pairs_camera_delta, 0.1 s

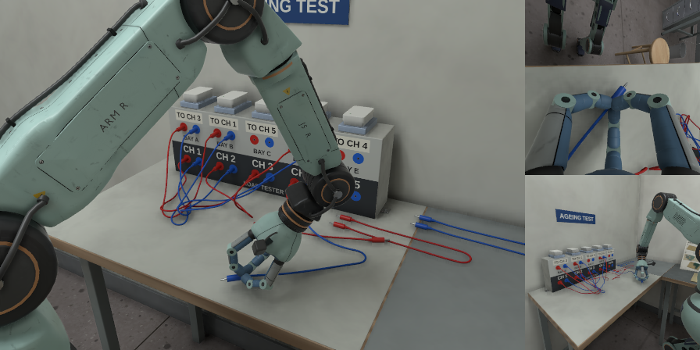R -39 190 811, -59 73 33, -42 -63 65, 0, tips 0 -9 133, 6 3 130, -7 7 133. Base. Camera 546, -3 -90 -43

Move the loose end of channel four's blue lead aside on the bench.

position x=-40 y=-8 z=+19 rotation rx=+0.5 ry=+3.9 rz=+2.2 grip=-1 thumb thumb_x=+0 thumb_y=+12 thumb_z=-9 index index_x=-12 index_y=-7 index_z=-9 middle middle_x=+15 middle_y=-12 middle_z=-14 | base forward=+0 left=+0 turn_left=+0.0
